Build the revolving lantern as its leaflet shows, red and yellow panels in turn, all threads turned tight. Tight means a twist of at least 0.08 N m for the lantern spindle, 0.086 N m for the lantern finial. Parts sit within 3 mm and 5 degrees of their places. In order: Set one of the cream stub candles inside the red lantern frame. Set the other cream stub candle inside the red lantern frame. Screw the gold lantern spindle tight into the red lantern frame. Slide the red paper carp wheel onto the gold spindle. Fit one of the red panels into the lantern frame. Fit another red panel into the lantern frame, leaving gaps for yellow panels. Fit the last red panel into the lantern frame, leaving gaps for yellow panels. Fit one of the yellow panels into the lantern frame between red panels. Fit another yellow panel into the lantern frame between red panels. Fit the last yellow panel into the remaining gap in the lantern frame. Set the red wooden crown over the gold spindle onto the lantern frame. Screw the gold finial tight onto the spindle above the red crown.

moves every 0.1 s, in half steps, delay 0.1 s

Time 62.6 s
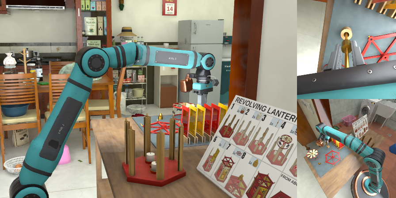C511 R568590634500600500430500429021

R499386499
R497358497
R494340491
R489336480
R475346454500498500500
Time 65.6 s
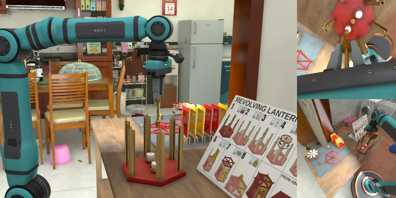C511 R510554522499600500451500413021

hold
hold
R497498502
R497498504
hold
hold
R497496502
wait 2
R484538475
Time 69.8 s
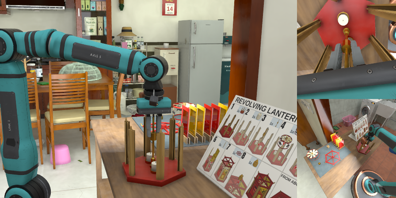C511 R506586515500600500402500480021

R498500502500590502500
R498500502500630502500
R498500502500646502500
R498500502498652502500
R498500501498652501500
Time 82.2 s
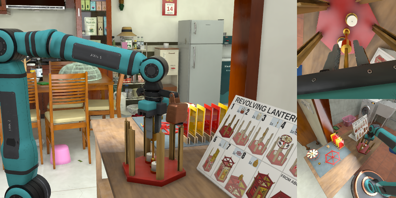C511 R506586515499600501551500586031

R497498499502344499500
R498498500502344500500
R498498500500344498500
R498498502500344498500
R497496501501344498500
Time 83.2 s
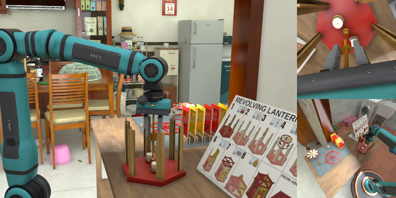C511 R505587515500600499400500503031

R498498500502398500500
hold
hold
hold
hold
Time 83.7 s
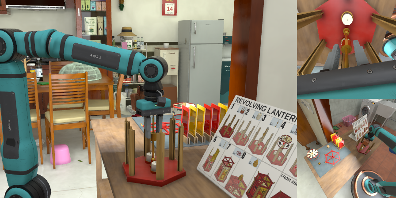C511 R506587515500600500413500451031

hold
R497496501500500500469
hold
hold
hold
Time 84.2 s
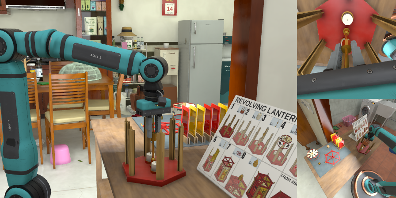C511 R506587515500600500413500450021

R497498501498514499500
R497498501498556499500
R497498501499600502500
R497498501499632502500
R498498499499648502500
R498498500498652502500
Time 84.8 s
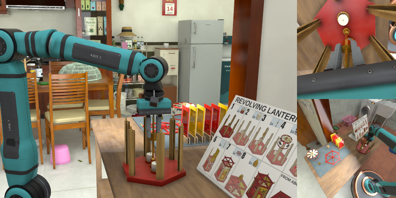C511 R506587515500600500400500498021

R498498500498656502500
R498498501498656501500
R498498501498656501500
R498498501498656501500
R499498502499656502500
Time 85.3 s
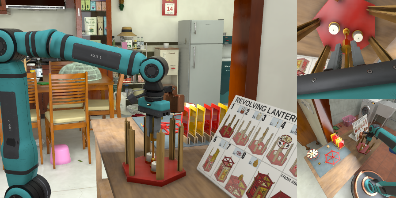C511 R505587515499600500447499585021

R497498501500656500500
R498498500498656500500
R498498500498656500500
R498498500498656500500
R498498501498656501500
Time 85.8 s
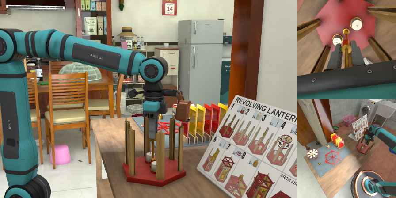C511 R505587515500600501546499589021

R498498501498656501500
R497498500499656501500
R498498499499656502500
R498498499499656502500
R498498500500656502500
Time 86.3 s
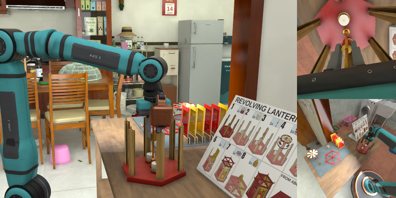C511 R506587515501600501600499505021

R498498500500656502500
R498498501501656502500
R498498501499656503500
R497498500500656503500
R497498500500648503500
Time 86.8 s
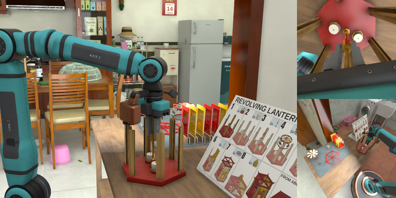C511 R506587515501600500555499416021

R497498501502610501500
hold
hold
hold
hold
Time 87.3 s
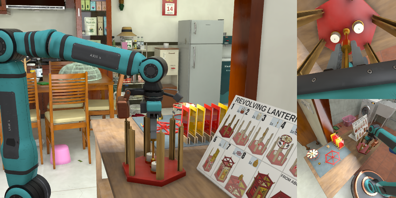C511 R506587515500600500500500400021

hold
R498498500500500500510
hold
hold
hold
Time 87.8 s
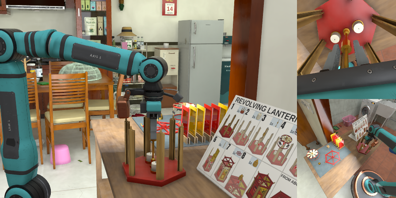C511 R506587515500600500500500400031

R498496500500494500500
R498496502500454500500
R498496502500410500500
R498498502502372500500
R498498502502354500500
R497498501501348498500
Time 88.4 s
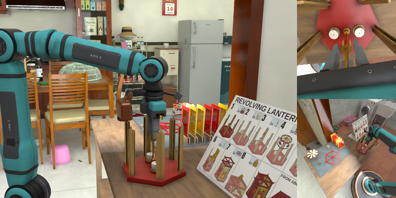C511 R506587515500600500552500415031

R497498501501344498500
R497498500500344497500
R497498499499344498500
R498498501499344498500
R498496500500344498500
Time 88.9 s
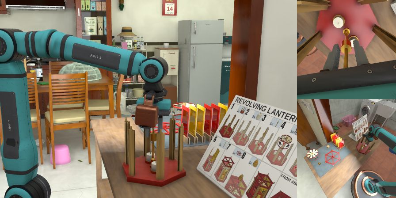C511 R506587515500600501600500491031

R498496500500344498500
R498496501500344498500
R497498501501344498500
R497498500500344500500
R497498500500344500500
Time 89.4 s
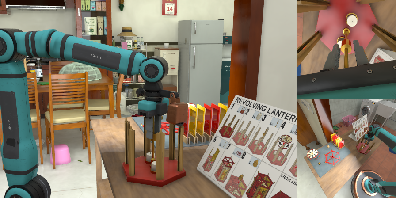C511 R506587515500600500549500587031

R497498499502344499500
R496498501502344499500
R498498500502344500500
R498498502502344500500
R497496501501344498500
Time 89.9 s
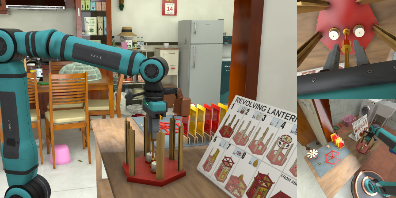C511 R506587515499600500450500587031

R497496501501344498500
R497496500501344499500
R498498501500344500500
R498498501500344500500
R498498500500348500500
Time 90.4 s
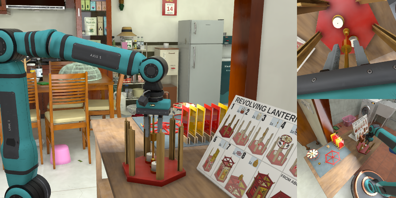C511 R506587515500600500400500501031

R498498500500382500500
R498498500500428500500
hold
hold
hold
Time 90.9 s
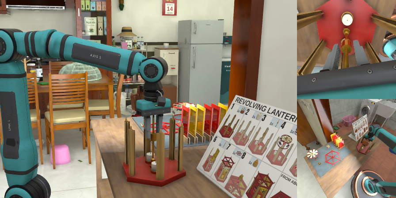C511 R506587515500600500413500451031

hold
R499498502500500500469
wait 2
R497498501
R497498501500502500500
R497498501500536500500
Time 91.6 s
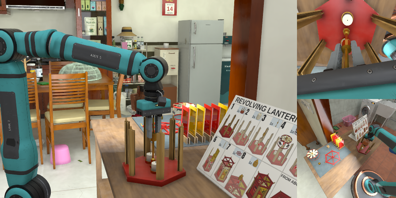C511 R506587515500600500413500451021

R497498501500582500500
R497498501500622500500
R497498501500644500500
R498498502500652500500
R498498502500654500500
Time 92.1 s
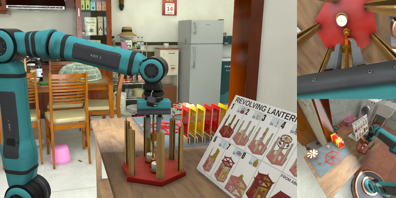C511 R506587515500600500401500510021

R498498500500656500500
R498498501500656500500
R498498501500656500500
R499498501499656501500
R499498502499656502500
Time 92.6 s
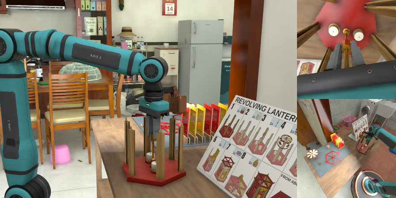C511 R505587515500600500458500591021

R499498502499656502500
R498498500500656500500
R498498500500656500500
R498498501498656501500
R500498500498656501500
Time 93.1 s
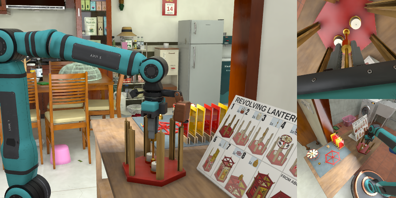C511 R505587515500600501557499582021

R500498500498656501500
R498498499499656502500
R498498499499656502500
R498498500500656502500
R498498500500656502500
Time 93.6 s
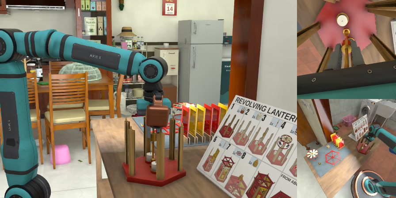C511 R506587515501600501600499493021

R498498500498656502500
R497498499499656503500
R497498499499656503500
R497498500500656503500
R497498501501626503500
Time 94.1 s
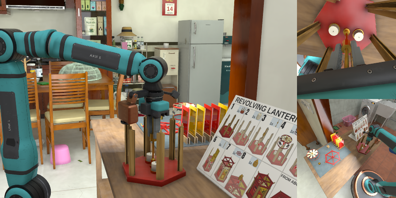C511 R506587515501600500544500410021

R498498499500582500500
R498498500500540500500
hold
hold
hold
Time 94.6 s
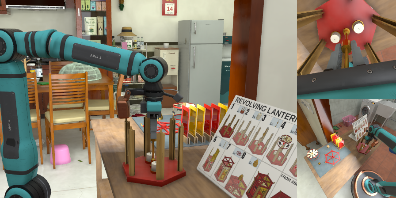C511 R506587515500600500500500400021

R498498500500500500510
hold
hold
hold
hold
R498498502500472500500
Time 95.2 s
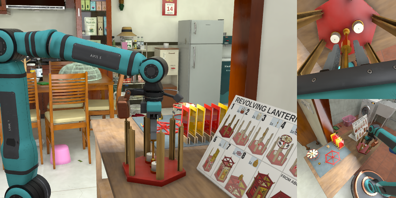C511 R506587515500600500499500400031

R498498502500430500500
R498498502500388500500
R498496500502362500500
R498496501501350498500
R497496501501344498500
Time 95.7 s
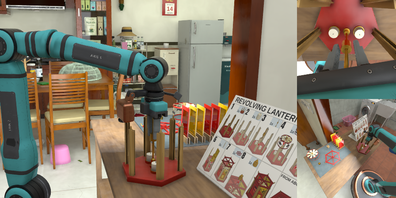C511 R506587515500600500561500421031

R497498500501344498500
R497498500502342499500
R497498499500342500500
R496498501499342498500
R496496502500344498500
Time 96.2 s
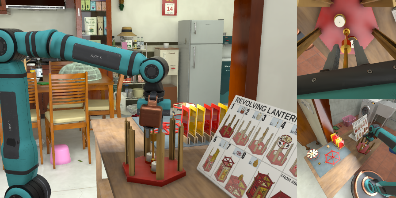C511 R506587515499600501600501503031

R498498502500344498500
R497498501501344498500
R497498501501342498500
R497498500501342499500
R497496499502342499500
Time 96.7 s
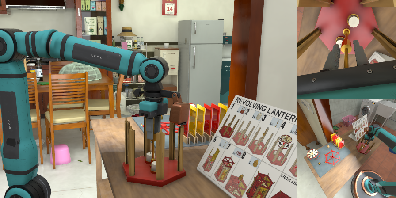C511 R506587515499600500538500592031

R498498501502344499500
R498498500502344500500
R498498500502344500500
R498498500500342498500
R497496501501368498500
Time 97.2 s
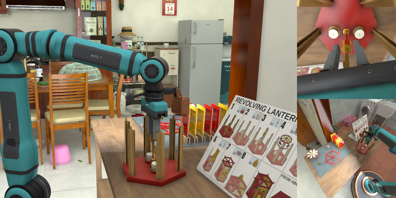C511 R506587515499600500439500579031

R497496500501412498500
hold
R498498501
hold
hold
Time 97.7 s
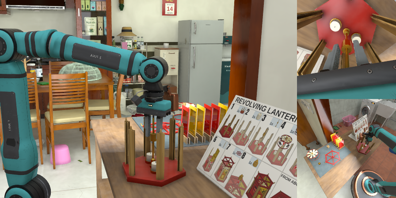C511 R506587515500600500414500551031

hold
R498498501500500500469
hold
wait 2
R497498499500524500500
R497498499500568500500
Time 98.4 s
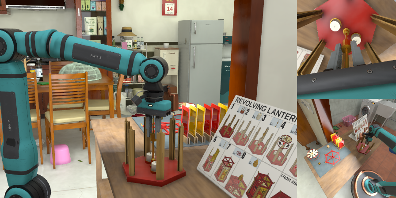C511 R506587515500600500414500551021

R498498501498612501500
R498498501498640501500
R497498500499650501500
R497498501499654502500
R497498501499656502500
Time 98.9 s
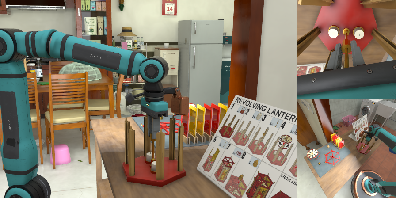C511 R506587515500600501473499596021

R498498500500656502500
R498498500498656500500
R498498500498656500500
R498498501498656501500
R498498501498656501500
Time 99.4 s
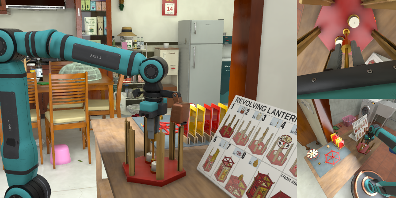C511 R506587515500600501569499572021

R497498500499656502500
R497498501499656502500
R498498499499656502500
R498498500500656502500
R498498500500656502500
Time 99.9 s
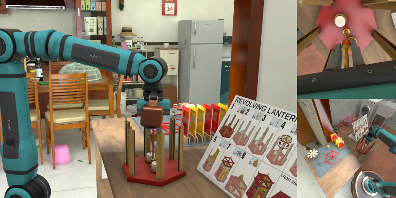C511 R506587515501600501597499477021

R498498501499656503500
R498498501499656503500
R499498501500628503500
R497498500502584501500
hold
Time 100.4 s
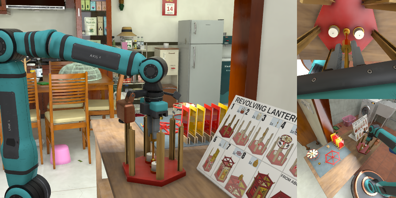C511 R506587515500600500536500407021

hold
hold
hold
R498498499500502500521
hold
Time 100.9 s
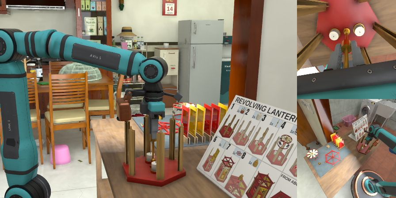C511 R506587515500600500525500403023

hold
hold
R498496501
R498476501
R498442501
R498400501
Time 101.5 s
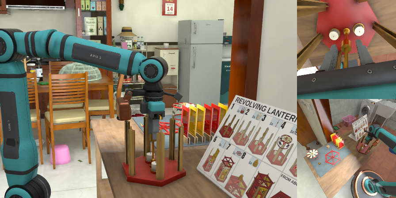C511 R506585515500600500525500403042

R498366501
R499344504
R501334511
R507342535500494500500
R517360570500486500500
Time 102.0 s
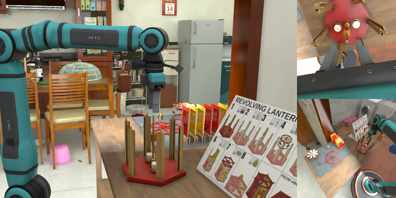C511 R506557516500600500525500403042

R527396609500470500500
R536438639500454500500
R540478656500440500500
R541506664502432501500
R541522667503428499500
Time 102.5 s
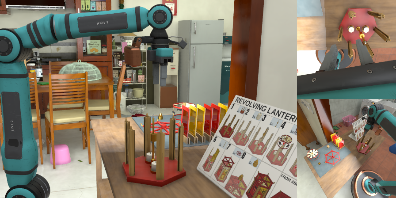C511 R513545540500600499551499414042

R541530667503426499500
R541532670503426500500
R541534669501426499500
R543536669501428499500
R541534669502428499500
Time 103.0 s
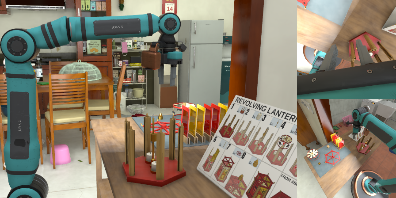C511 R521551571500600500585500448042

R542536669503428501500
R542536669503426501500
R543536667502426499500
R543536669502426499500
R543534667502426500500
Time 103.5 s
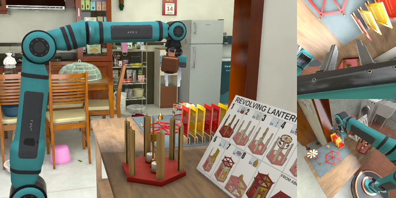C511 R530557603500600500600500493042

R543534668502428500500
R542534668502428500500
R543536669502428500500
R542536667502426498500
R542536667503426499500
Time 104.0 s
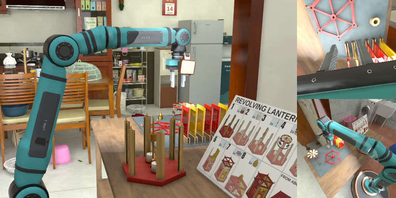C511 R539564634500600499592501540042

R542536667503426499500
R543536667503428499500
R543542665503428500500
R542550663503428500500
R538564649500436500500
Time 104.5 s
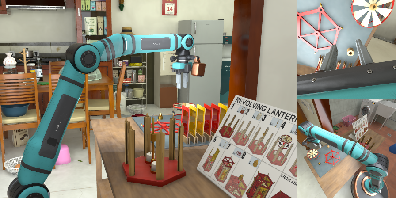C511 R547571666500600500563500578042

R533580632500452500500
R527590602502470499500
R518592568
R509574538
hold
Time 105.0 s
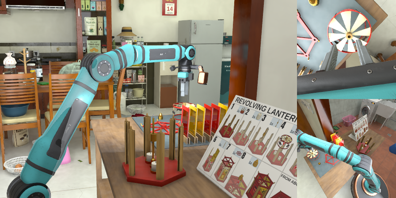C511 R552587685500600500544500590042

hold
R500506500
hold
hold
hold
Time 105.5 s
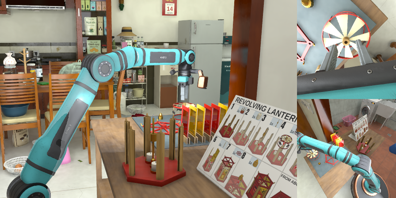C511 R553590686500600500544500590042

hold
hold
R500496496
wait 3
R498498496
R498514496
R498530496
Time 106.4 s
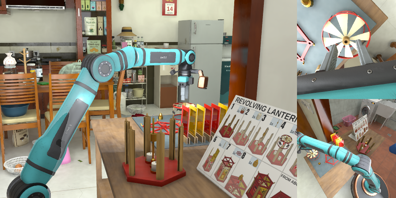C511 R553590686500600500544500590042

R496540497
R496540497
R496526497
hold
hold
